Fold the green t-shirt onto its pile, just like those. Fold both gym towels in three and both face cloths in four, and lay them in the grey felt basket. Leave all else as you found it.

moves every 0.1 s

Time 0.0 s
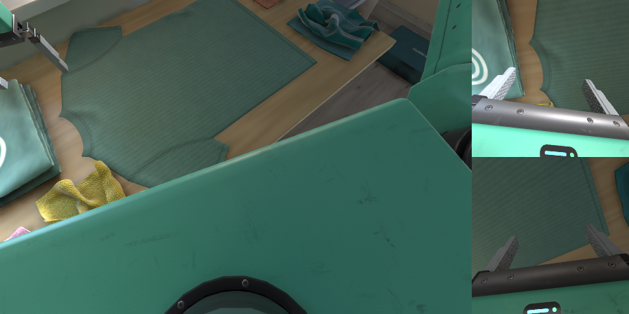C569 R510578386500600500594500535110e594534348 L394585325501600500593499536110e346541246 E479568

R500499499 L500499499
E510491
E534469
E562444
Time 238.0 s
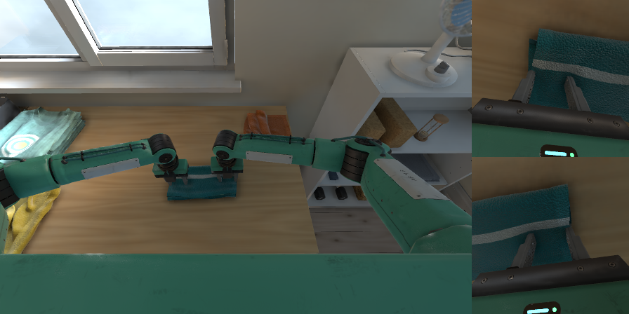C556 R493676342499600500600501504050e581606316 L444677339500600500600500505050e368596293 E500554

R500502499500500500490 L502502499500500499490
R499503499500500499490 L503503499500500500493
R498503499 L504502499
R498502499500500500490 L504502499500500501490
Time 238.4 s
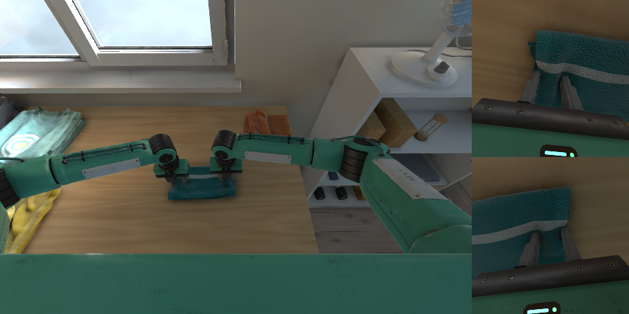C556 R492676342500600500600500504035e580606317 L445676339501600500600499505034e368596293 E500554

R497502499500499500490 L504503499
R498503499500500499493 L504503498500500500492
R497503499500500500500 L504502498
R498503499500500500491 L503502498499500500490
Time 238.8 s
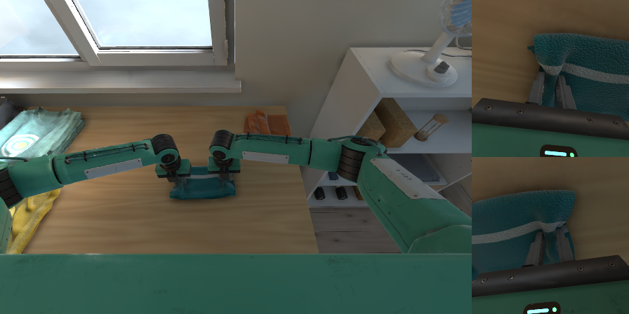C556 R491676342499600500600501505020e579606317 L447676339500600501600500505020e369596294 E500554

R498503499 L505503499
R498504499500500499493 L504503499500500500493
R497503499500500500493 L505502499500500500493
R497503499499500500494 L506503499500500500494
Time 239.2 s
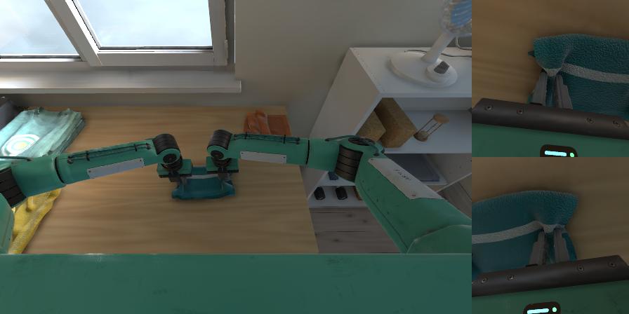C556 R489676342500600500600500505012e578606317 L448676339500600500600500505012e370597295 E500554

R497503499499500500494 L505502499500500500494
R498503499500500500494 L502502499500500500494
hold
hold
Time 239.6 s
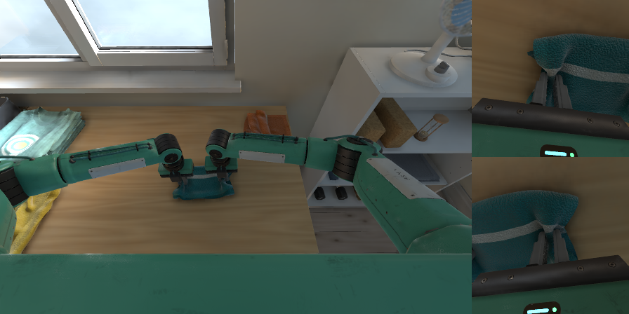C556 R488676342500600500600500504011e577606317 L449676339500600500600500505012e371597295 E500554

R500503499 L502503499
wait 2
R500499499 L501499498
R500494499 L501493499
R500485499 L501484499
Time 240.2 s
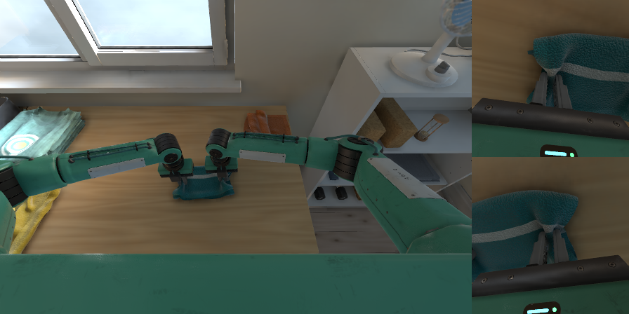C556 R489674342500600500600500504011e577605317 L449675339500600500600500505011e371597295 E500554

R501476499 L502475499
R503471500 L503470500
R504469502 L504468502
R508469504501501500500 L507468504499501501500
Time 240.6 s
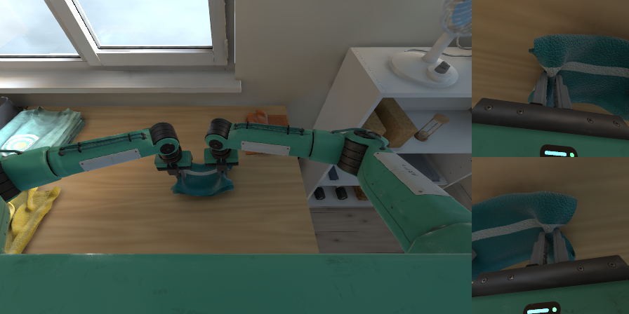C556 R489664342500600500600500504011e579601319 L450665339500600500600500505011e369593296 E500554

R512470506501502500500e511484506 L511470507499502501500
R517472508500502500500 L516471510500503500500e511489517
R521474511499502500500 L520473512500503500500
R524475513500502500500 L524474515500502501500
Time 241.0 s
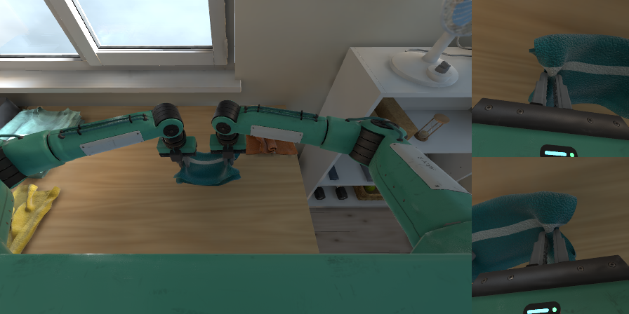C556 R496650346500600500600500502011e586594321 L457650344500600499600500501011e374588303 E500554

R528477514500502500500 L528476517500502501500
R532478516500502500500 L532478520500503500500
R534481517500503500500 L535481522
R532484517 L533484520501502500500
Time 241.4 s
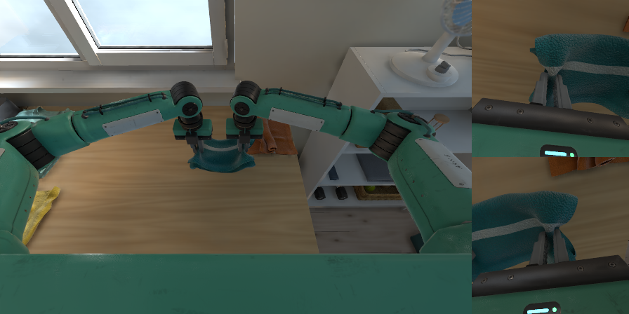C556 R509641354499600500600501498011e596588319 L470641353500600499600500498011e387586313 E500554

R528489514500502500500 L528488517501502500500
R520493510 L519492512
R512495506 L511496507
R505497502 L505498503
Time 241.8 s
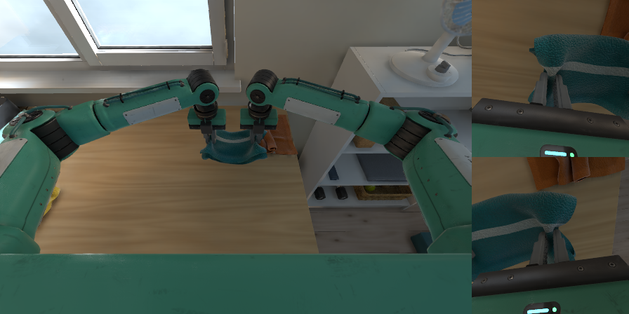C556 R518637359499600500600501497011e602586317 L479637359500600499600500497011e396585318 E500554

L501499500500501500500
R500499499500501500500
Re499498501
hold
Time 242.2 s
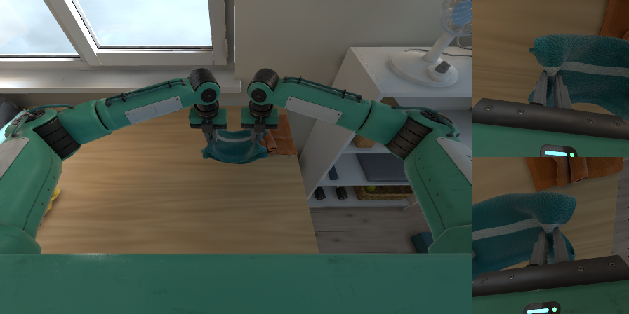C556 R519637359499600500600501497011e602585317 L480637359500600499600500496011e396585319 E500554

hold
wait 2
R499500499 L499499499
hold
hold
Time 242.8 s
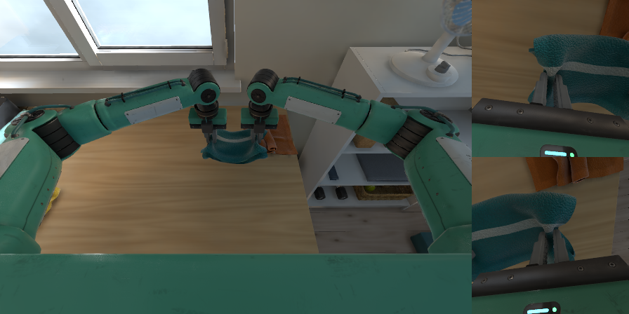C556 R519637359500600500600500496011e602585317 L480637359500600499600500496011e396585319 E500554

hold
hold
B500501500
B500503500
B501507500
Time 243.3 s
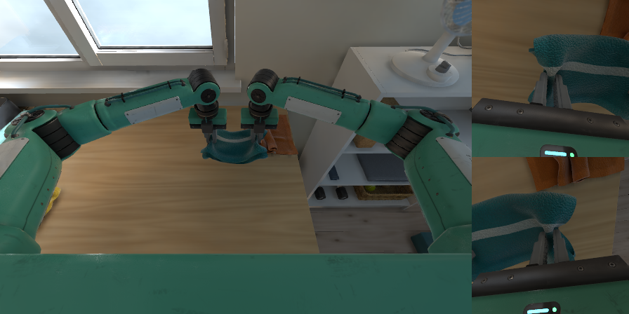C556 R518637359499600500600501497011e602585317 L479637359500600499600500496011e396585319 E500554

B501512500
L498499499 B502516500
B502519500
B502522500
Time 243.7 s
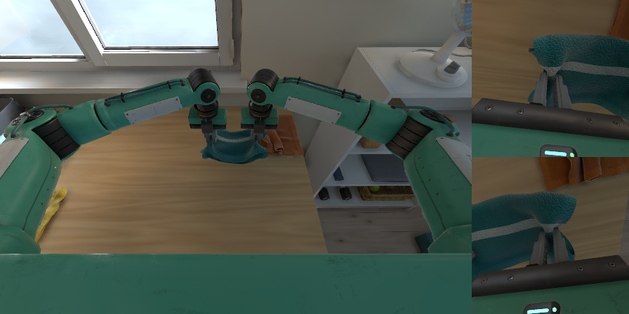C556 R519637359499600500600501497011e603585317 L479637359500600499600500496011e397585318 E500554

B502526500
B503530500
B504533500
B504537501
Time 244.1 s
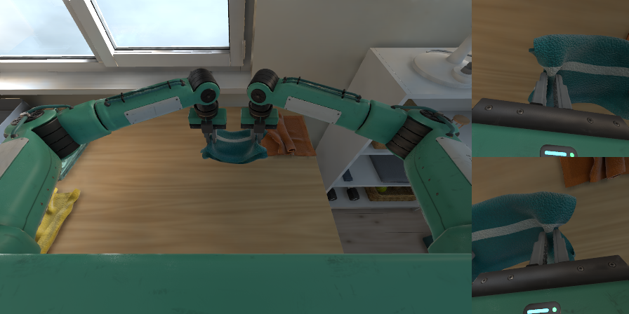C556 R519637359499600500600501497011e604585317 L479637359500600499600500496011e398585318 E500554

R499499499 B504540501
B504543500
B505546500
B505549500
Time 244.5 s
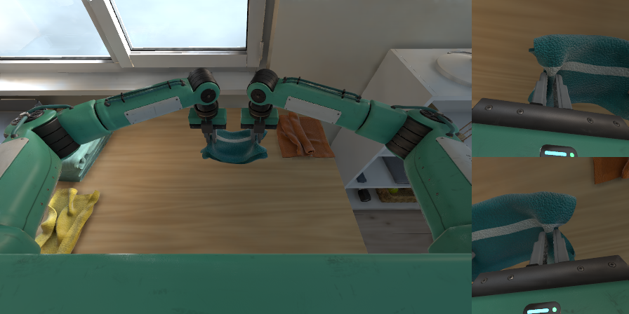C556 R518637359499600500600501497011e605585317 L479637359500600499600500496011e398585318 E500554

B505552500
B506554501
B506557501
B506560500
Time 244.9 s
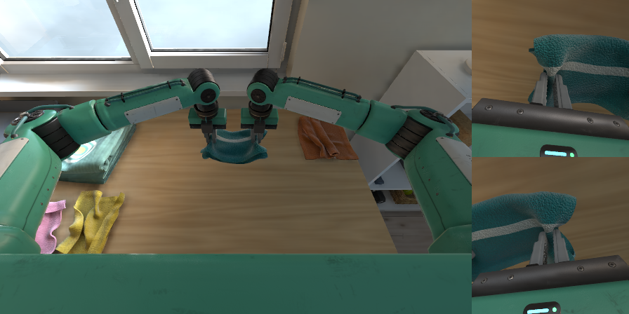C556 R518637359499600500600501497011e605585317 L479637359500600499600500496011e399585318 E500554

B506562500
B507563501
B507565501
B507568500
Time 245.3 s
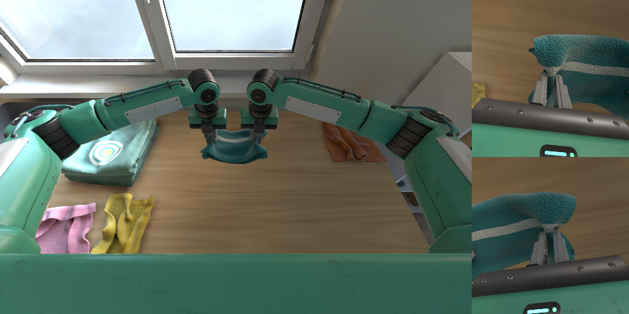C556 R519637359499600500600501496011e606585317 L479637359500600499600500496011e399585318 E500554

B507569500
B507570500
B507571501
B507572501
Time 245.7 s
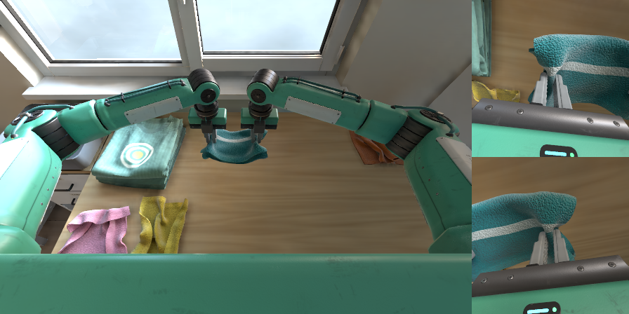C556 R519637359499600500600501497011e606585317 L479637359500600499600500496011e400585318 E500554

B508573500
B508573500
B508574500
B507574501
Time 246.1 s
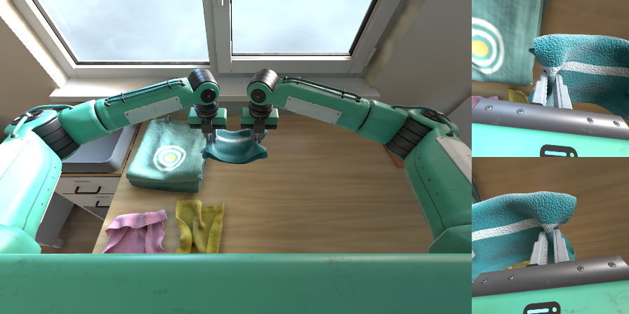C556 R519637359499600500600501496011e606585317 L479637359500600499600500496011e400585318 E500554

B507574501
B507573501
B508573500
B508572500
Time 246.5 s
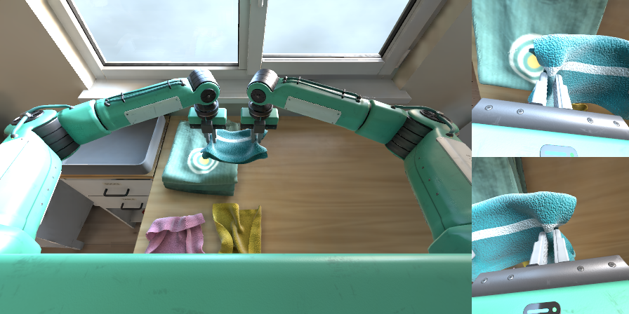C556 R519637359500600500600500496011e602585318 L480637359500600499600500496011e396585319 E500554

B507571500
B507570501
B507569501
B507568500
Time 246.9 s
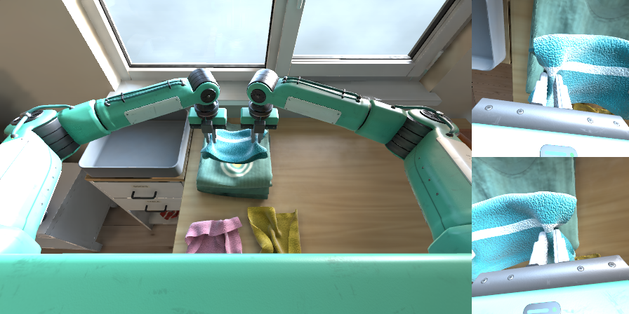C556 R519637359500600500600500496011e606585317 L480637359500600499600500496011e400585318 E500554

B507566500
B507564500
B506561500
B506560501
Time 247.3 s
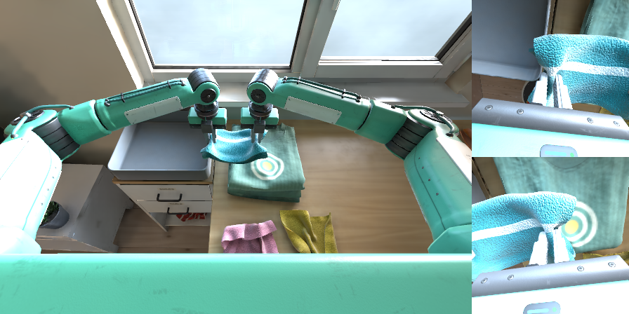C556 R519637359500600500600500496011e603585317 L480637359500600499600500496011e396585318 E500554

B506557501
B506555500
B505552500
B505550500
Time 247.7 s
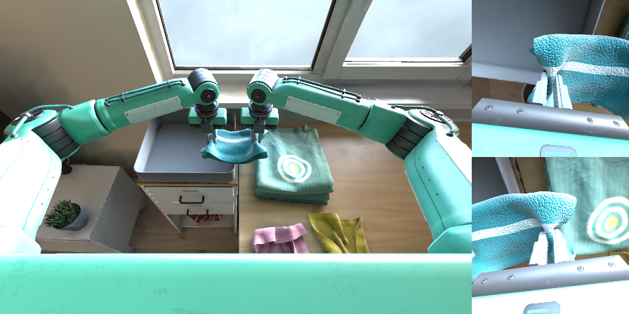C556 R519637359500600500600500496011e605585317 L480637359500600499600500496011e399585318 E500554

B505547500
B504544500
B504540501
B504537501
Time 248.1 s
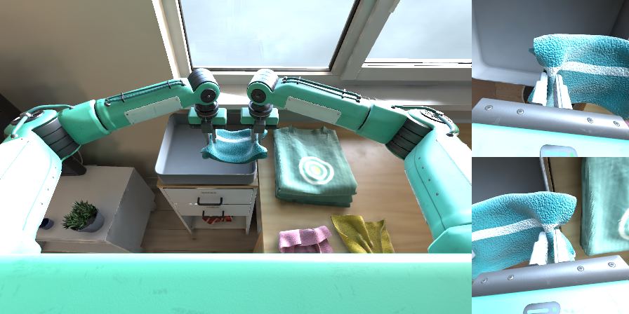C556 R519637359500600500600500496011e605585317 L480637359500600499600500496011e399585318 E500554

B503533500
B503530500
B503527500
B502523500
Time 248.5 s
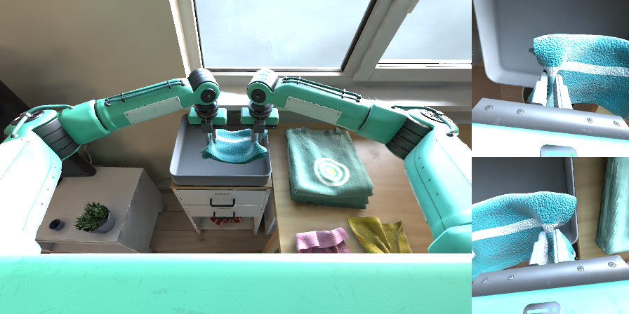C556 R519637359500600500600500496011e604585317 L480637359500600499600500496011e398585318 E500554

B502519500
B502516500
B501512500
B501508500
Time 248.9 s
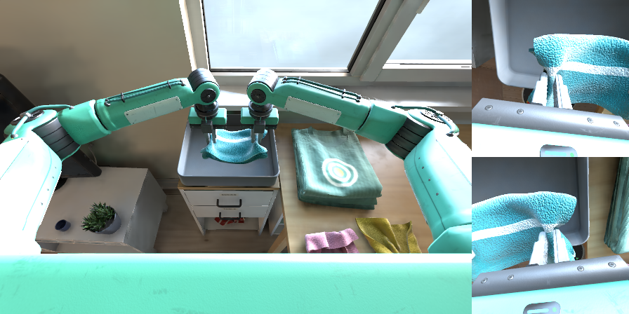C556 R519637359500600500600500496011e603585317 L480637359500600499600500496011e397585318 E500554

hold
hold
hold
hold
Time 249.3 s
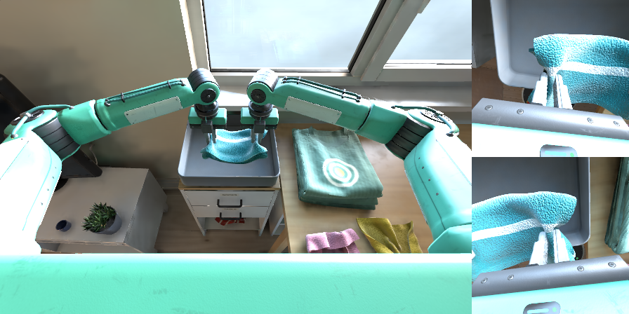C556 R519637359499600500600501496011e602585317 L479637359500600499600500496011e396585319 E500554

hold
hold
R499499502 L499499502
R499499506 L499499506
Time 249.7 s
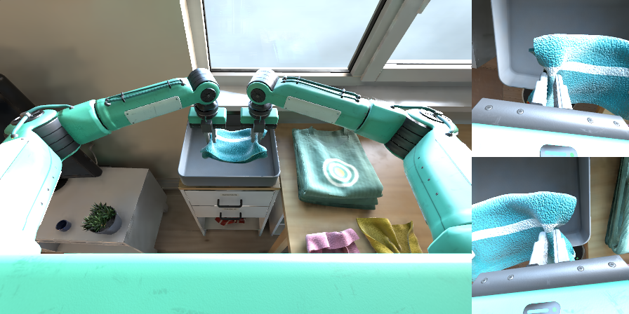C556 R518637360500600500600500496011e602585318 L479637360500600499600500496011e396585319 E500554

R498499511 L498499511
R497500517 L497500517
R495501523 L496501523
R495503527 L495502528
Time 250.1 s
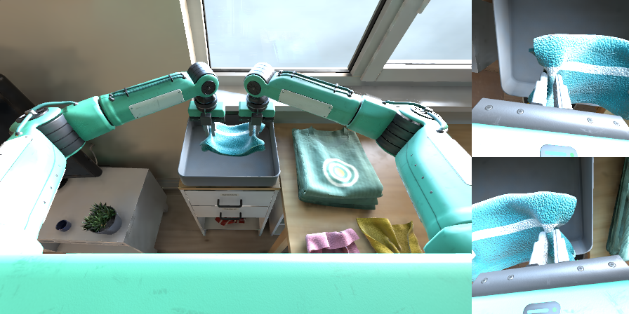C556 R517638367500600500600500496011e597585320 L478638367500600499600500496011e398584320 E500554

R495504529501499500500 L494504530501499500500
R495506529 L494506529
R495507527 L495507527
R496508524500500500500 L496508524
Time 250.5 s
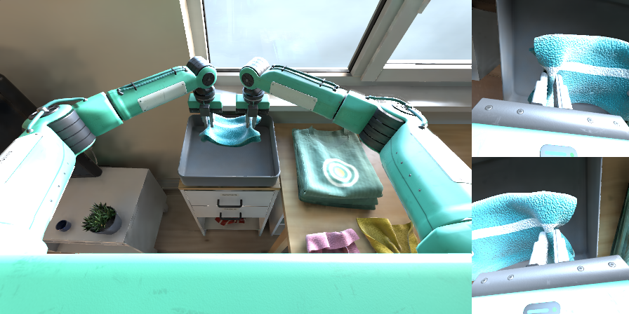C556 R515641382500600500600500498011e589585322 L476641382500600499600500498011e404584322 E500554

R497509520 L497509520
R498511516501500500500 L498511517501499500500
R500514512e486501503 L500514513e514502504
R500518510 L500517510
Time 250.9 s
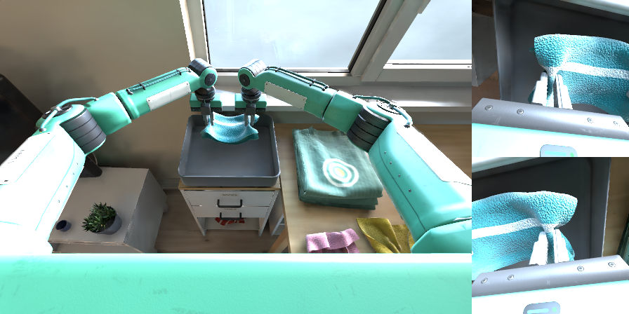C556 R514648389500600500600500498011e582585324 L475648389500600500600500499011e409585323 E500554

R500523508 L501522509
R500529506 L501529507
R500531506 L500531506
R501530505 L500531505
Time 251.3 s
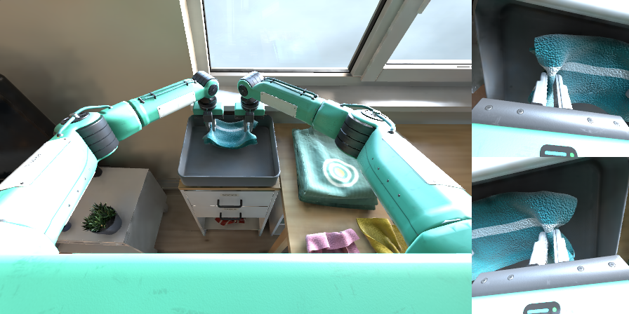C556 R514661392500600500600500498011e576590323 L475661393500600500600500499011e414590323 E500554

R500528503 L500528504
R500524502 L501524502
R500519501 L500518501
R501514501 L500514500
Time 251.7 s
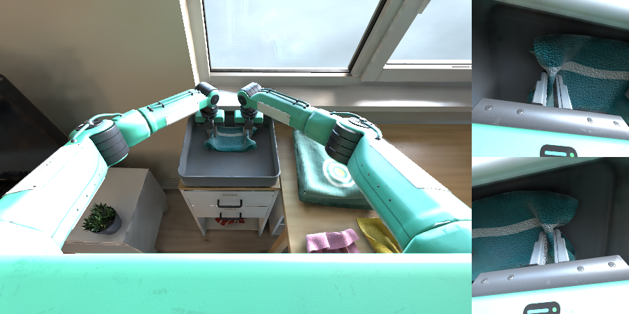C556 R514671394500600500600500498011e571595322 L475671394500600500600500499011e419595322 E500554

R500509499 L500509500
R500505498 L500505499
R500505498 L500502499
hold
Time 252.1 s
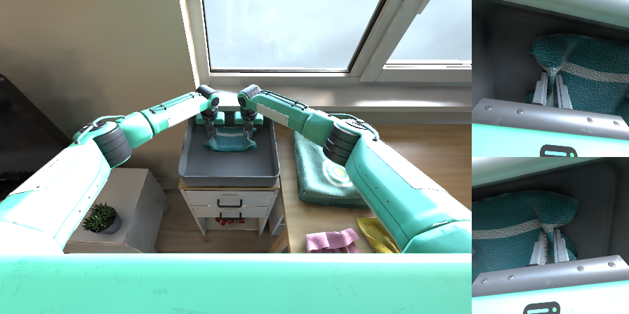C556 R514673395500600501600500498011e570596322 L475673395500600501600500499011e420597322 E500554

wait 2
L500501499
R501505498499500500500
R501507497 L500503499
R502508496498500500500 L501505499
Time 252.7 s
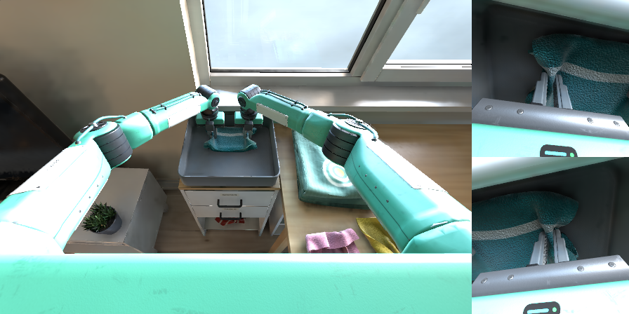C556 R514673395500600501600500498011e570596322 L475674395500600501600500499011e421597322 E500554

L500504499499500500500
R501501497 L500502498
R500501498 L500501498
R500500498
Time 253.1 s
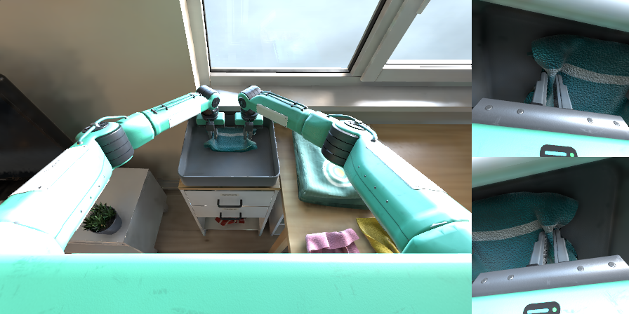C556 R515674394500600500600500498011e569597322 L475674395500600500600500499011e421597322 E500554

hold
R501500498500499500510 L499501498500500500510
R502500498500499500505 L498500498500500500505
R503500498500500500513 L498500498500500500504
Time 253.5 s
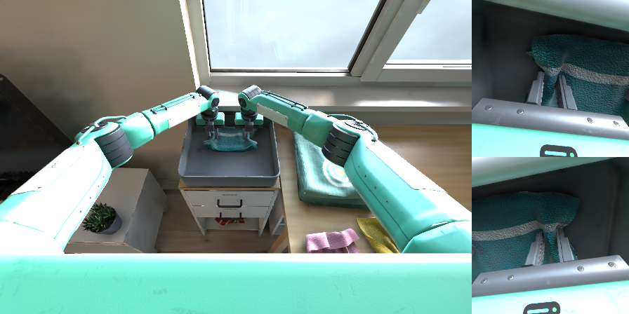C556 R515674394500600500600500499019e570597322 L475674395500600500600500499017e421597322 E500554

R503500498 L497501499
R504501498500500500508 L496501499500500500509
R505500499 L496500499
R504499499499500500508 L496501499500500500508
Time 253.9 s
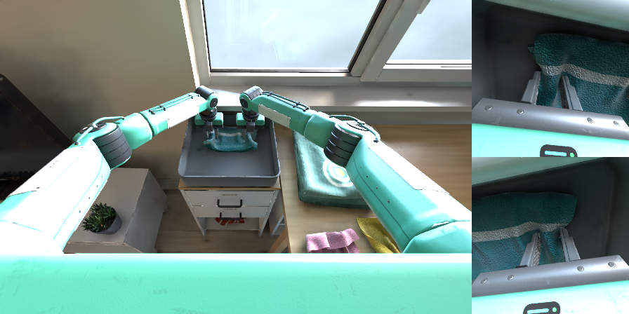C556 R516674394500600500600500499032e571597321 L474675395500600500600500499032e420597322 E500554

R505500499 L495501499
R504500499500500500508 L496500499500500501508
R505500499 L495500498
R504500498500500500506 L496500498500500500506
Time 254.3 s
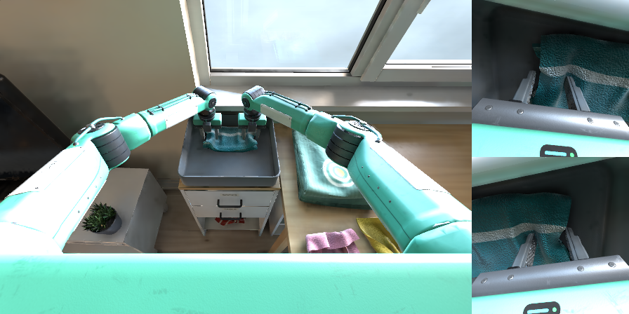C556 R518674394500600499600500499048e572597321 L472675395500600500600500499049e419597321 E500554

R505500498 L496500499
R503500499 L497500499
R502500499
hold
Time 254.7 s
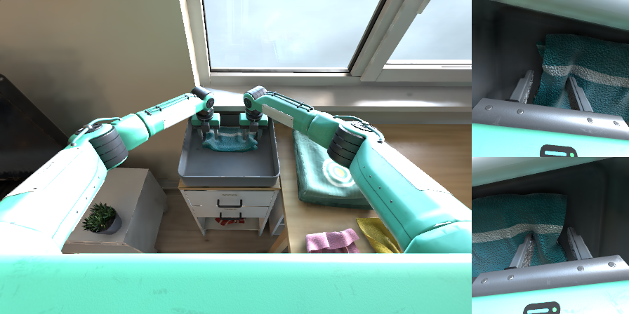C556 R519674394499600499600501499054e573597321 L470675395501600500600499499055e418597321 E500554

hold
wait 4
R502499499501500499500 L498499499
R504499499501500499493 L496499499500500501492
R508498499501501499500 L492499499
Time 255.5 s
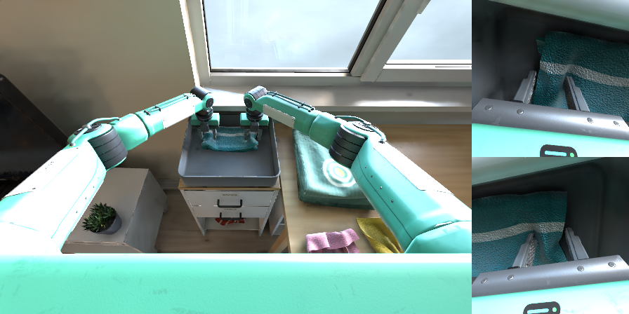C556 R520674394500600500600500499047e574597321 L469675395500600500600500499047e417597321 E500554

R513499499501501499485 L488499499501500501486
R518499499 L482499499
R521499499500500499497 L477499499500500501497
R517493498 L483493499
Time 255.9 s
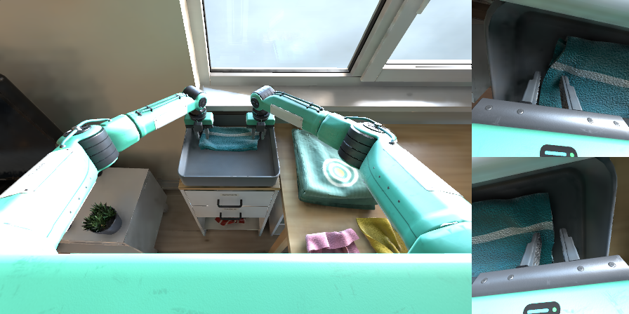C556 R527673394500600501600500499031e580597320 L462674395500600500600500498031e412597320 E500554

R510484497 L490484498
R505476496 L497475495
R501471494500500500506 L499471493500500501506
R499470491 L501470492
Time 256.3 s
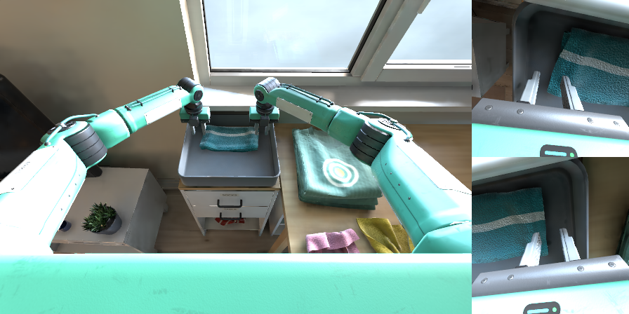C556 R529664392501600501600499498032e586594320 L461665393499600500600501498035e406594319 E500554

R498472490500500500511e509488502 L502471491500500500507e492488502
R498473489 L504473488e491488501
R498474487500500500506 L503474487500500500506
R499476485 L504476486
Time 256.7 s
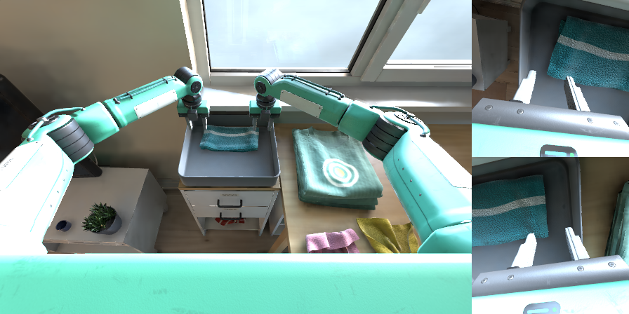C556 R528653387501600501600499498049e592589320 L462653389499600500600501498048e401589319 E500554

R499477485500500500504 L503477484500500500505
R499480484 L503479483
R500482483499500500505 L502481483500500500505
R502483481 L502483482
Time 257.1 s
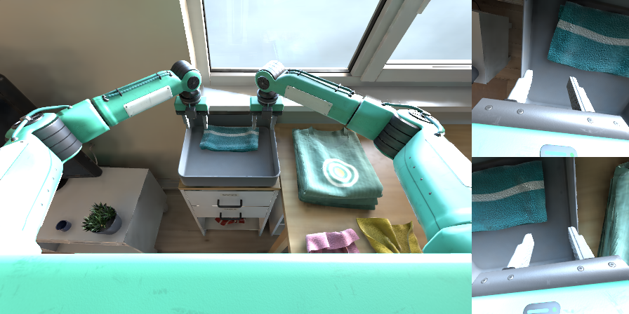C556 R528643380501600500600499498058e597587319 L464643381500600501600500498058e396586318 E500554

R504484479500500500505 L502484480499500500505
R506486477 L501485477
R507487477500500500504e515495495 L501486476500500500504e489495496
R506489478 L501489477
